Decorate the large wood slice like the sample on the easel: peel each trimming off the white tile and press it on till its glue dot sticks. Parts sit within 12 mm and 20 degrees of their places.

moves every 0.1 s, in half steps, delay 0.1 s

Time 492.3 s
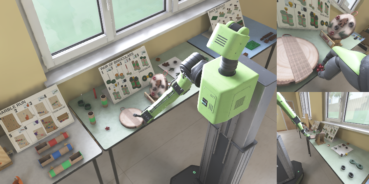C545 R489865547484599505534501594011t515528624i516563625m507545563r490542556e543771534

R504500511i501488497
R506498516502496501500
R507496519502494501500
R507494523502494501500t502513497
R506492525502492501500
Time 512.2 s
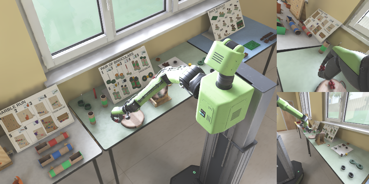C545 R439848538485599501408486536011t515529624i515564625m507545564r490543557e527766557

R550496506495466491500t501510497i501490497
R552498506497466488500t500506499i500494499
R554500507498466486500t500505499i500495499m500500502r500499502
R556502508499468484500m499499503
R557506506500468485500t501506498i501493498r500499502
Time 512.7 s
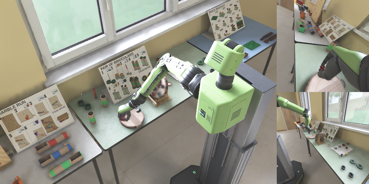C545 R452848540495600494400495506011t515529624i515564626m507545563r490543556e526750566

R557510506502468486500m500500502
R556514508501466489500t501506499
R554516507499468493500i501494499r500500501
R548518505500470496500
R540516505500476500500
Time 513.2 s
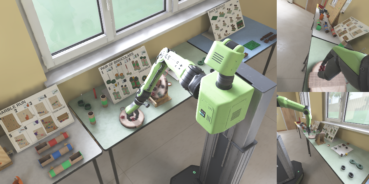C545 R467851542507600495403506476011t515528624i515564625m507544566r490542558e526743568

R529514504499482502500
R517508501497488501500
hold
hold
hold
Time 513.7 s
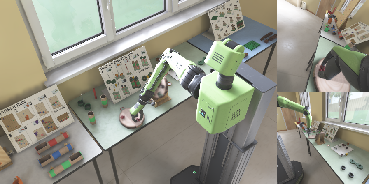C545 R474854542507600495408505462011t515528625i515564626m507544566r490542559e530744569

R498510499501506503500
R499522497501510507500
R499526497501510507500
R501522498501508507500
R501516498500506504500
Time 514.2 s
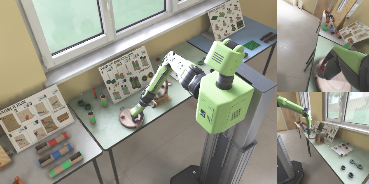C545 R474858542503600495406501467011t515528625i515564626m507544566r490542559e534750568

R501512498499504502500
R500508500
R502506501500502500500t500508498i501494498
Rt500509498i501492498m500500499r500500499
Rt501510497i501491497m500500498r500500498
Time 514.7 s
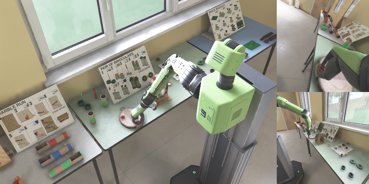C545 R474860542501600495405499470011t515528624i515563626m507544566r490542559e537754566

Rt501508498i501493498
R500504500t500503500i500498500m500500501r500500501
R499502502t500499500i500501500
Rt500498500i500503500
hold
R500500500
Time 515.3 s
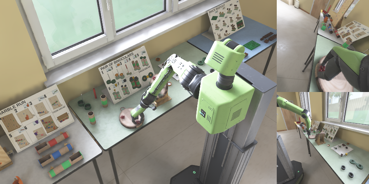C545 R474860542501600495405500470012t515527624i515564625m507544566r490542559e537754566

R500498500t500499500
hold
R500498500500500500500
hold
hold
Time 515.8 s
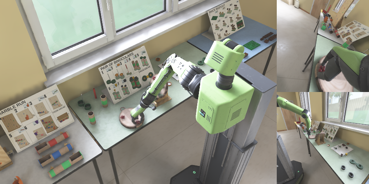C545 R473860542502600495405500470015t515525624i515566625m507544566r490542559e537753566

hold
Rt500501500i500501500m500500502r500499503
Rt500505500i500496500m499499508r500498507
Rm499499508
Rt499500500
Rt500502499i500498499
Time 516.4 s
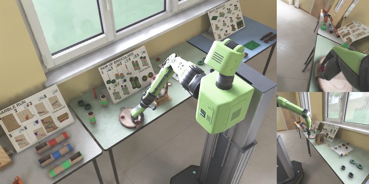C545 R474859542502600495405500470012t515527625i515564626m506543573r490540565e537753567

Rt501507498i501494498m500500499r500500499
R500500500t501512497i501490497m500500497r500500497
Rt501512497
Rt500507498i501493498m500500497r500500497
Rt500504499i501496499m500500497r500500497
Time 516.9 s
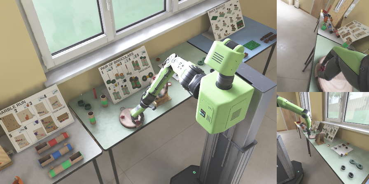C545 R473860542502600495405500470010t515528624i515563625m506543571r490540563e537753567

Rm500500497
Rm500500497r500501498
R500502500i500496499
hold
R502502501
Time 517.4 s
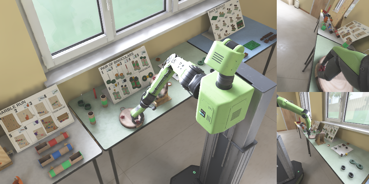C545 R473860542501600495405500470011t515528624i515564625m506544567r490541560e537753566

Rt501506499i501495499m500501499
Rt501505499i501496499
Rt501506499i501495499r500501499
Rt501507499i501494499m500500499
Rt501508499i501493498m500500498r500501498
Rt501509498i501491497r500501498
Rt501510498i501490497m500500498r500501498
hold
Rr500500499
Rt501510497m500501499
R500504500
hold
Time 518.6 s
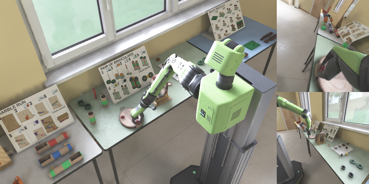C545 R474860542501600495405500470011t515529624i516563625m506545563r490543556e537753566

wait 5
R500500500500500500500
hold
hold
hold
R500500500
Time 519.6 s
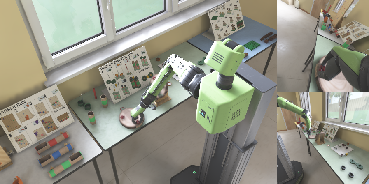C545 R473860542501600495405500470011t515528624i516563625m506545563r490543556e537754566

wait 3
Rt501508498i501493498
R503502499t500502500i500498500
Rt500499500i500501500
Rt500498500i500502500
R502500501500498500500t500497500i500503500
Rt500495500i500505500m500500501
R502496501501498498500t500494500i500508500m500499505r500498504
R500492500i500508500m500499506r500499505
R497484501497500497500i499504500m500500506r500499505
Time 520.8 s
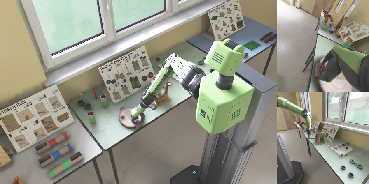C545 R474859542502600495405500469021t515522624i516571625m506545566r490542558e537753567

R496476500493500492500m500500506r500499505
R487462499489500486500i500499500m500499505r500499505
R473450496486502483500m500500502
R440442492484510486500m500500502
R411440488485518495500m500500501
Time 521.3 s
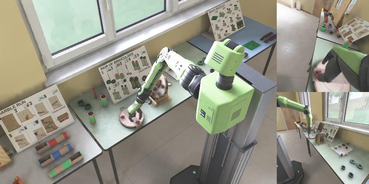C545 R470850542512598486405507470023t515520624i515573625m506544573r490541566e526742569

R394442486485524504500
R389444488486526511500
R388442490485528517500
R391440494486528520500
R393438497486528520500
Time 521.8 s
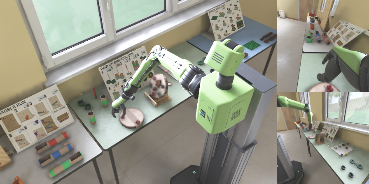C545 R441835538500596471400498491023t515520624i515573625m506544574r490541566e513735566

R397432499486526520500
R400428502486526520500
R403422504485526522500
R409418506484526521500
R413414508484526521500
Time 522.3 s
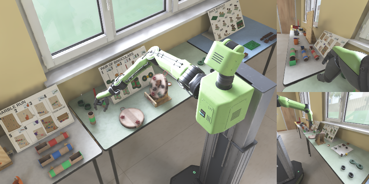C545 R413815538476589462403481516023t515520624i515573625m506544574r490541566e508736563

R416408510482526520500
R423408513482526520500
R434412514483524518500
R446422512485520517500
R460436510489516515500
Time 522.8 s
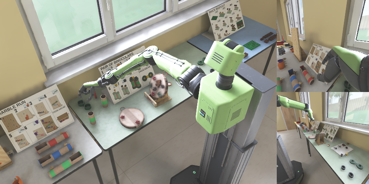C545 R393791541453577457414470541023t515520624i515573625m506544574r490541566e503733561

R472454507490510511500
R486474502495506506500
hold
hold
hold
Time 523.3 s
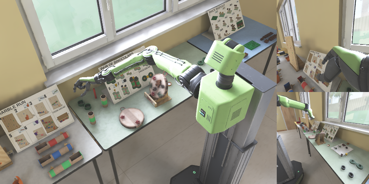C545 R387783542445571456419467549023t515520624i515573625m506544574r490541566e502733560

R500500500
hold
B500500496
B500500488
B500500478
R501500503 B500500469
B500500461
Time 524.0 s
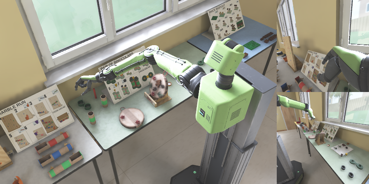C545 R390783548443571458421467551023t515520624i515573625m506544574r490541566e505733563

B500500453
B500500445
R501500503 B500500439
B500500433
B500500428
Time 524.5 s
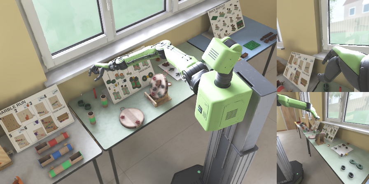C545 R408783582437571469431467564023t515520624i515573625m506544574r490541566e524733575

B500500423
B500500420
R500498500 B500500418
B500500416
B500500415
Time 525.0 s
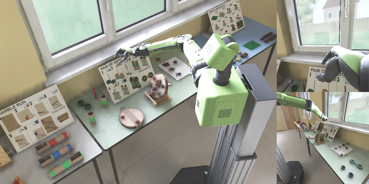C545 R449783627430571488452467581023t515520624i515573625m506544574r490541566e558733588

B500500416
B500500418
B500500419
B500500422
B500500427
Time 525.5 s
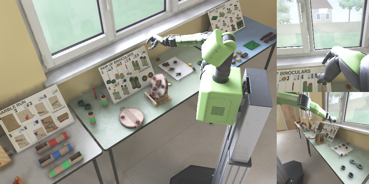C545 R504783661430571509479467592023t515520624i515573625m506544574r490541566e597733590

B500500433
B500500438
B500500445
R496500498 B500500452
B500500460
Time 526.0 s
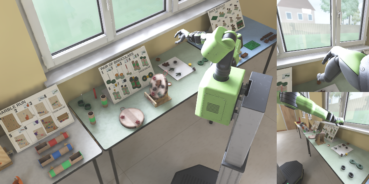C545 R550783673434571525500467594023t515520624i515573625m506544574r490541566e627733583

B500500468
B500500477
R496500498 B500500486
hold
R496498498
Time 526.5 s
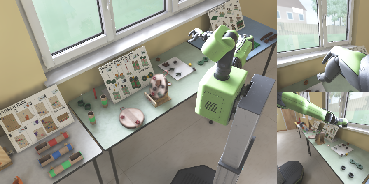C545 R577783676437571533512467594023t515520624i515573625m506544574r490541566e640733578

hold
hold
R500500500
hold
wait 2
R500506500
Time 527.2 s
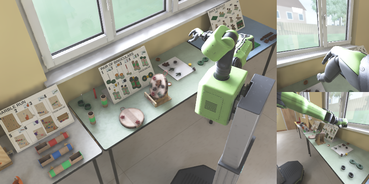C545 R577783676437571533512467594023t515520624i515573625m506544574r490541566e640733578

R500514500e500516500
R500526500e500526500
R500534500e500534500
R498544499e501546498
R498552499e500556496
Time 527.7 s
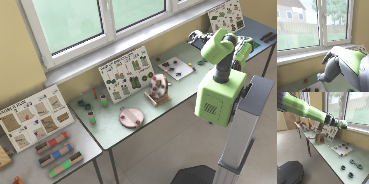C545 R577788676437571533512467594023t515520624i515573625m506544574r490541566e640738578

R500556500e500562496
R499552502e499556497
R499546502e500548500
R499546502e500546500
R499546502e500546500
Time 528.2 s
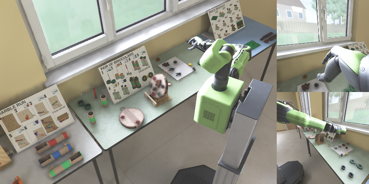C545 R577801675437570533512467593023t515520624i515573625m506544574r490541566e640752578

R497546501e500546500
R497544501e500544500
R499544502e500544500
R499548502e501550498
R500548500e501550498
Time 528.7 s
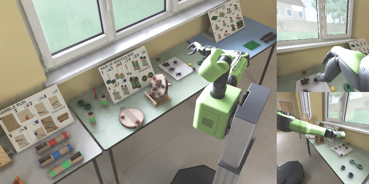C545 R577814676437571533512467593023t515520624i515573625m506544574r490541566e640765578

R499550502e501550498
R499544502e500544500
R497544501e500544500
R497546501e500546500
R500548500e500548500
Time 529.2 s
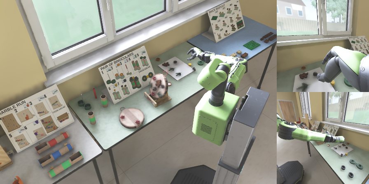C545 R577826676437571533512467593023t515520624i515573625m506544574r490541566e640777578

R499548502e500548500
R499544502e500544500
R497536501e500534504
R497526501e500522504
R500516500
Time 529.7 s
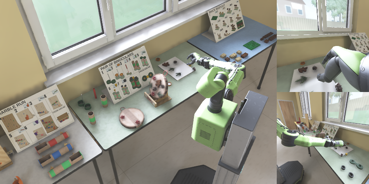C545 R577838676437571533512467594023t515520624i515573625m506544574r490541566e640789578

hold
hold
hold
hold
R505506503498504504500
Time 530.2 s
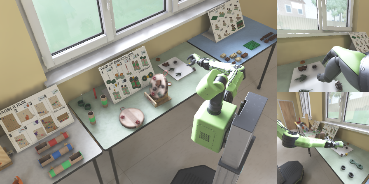C545 R577840676437571533512467594023t515520624i515573625m506544574r490541566e640790578

R515510505495508506500
R525514507490512511500
R532518508490516513500
R536524508489518515500
R542526509488520516500
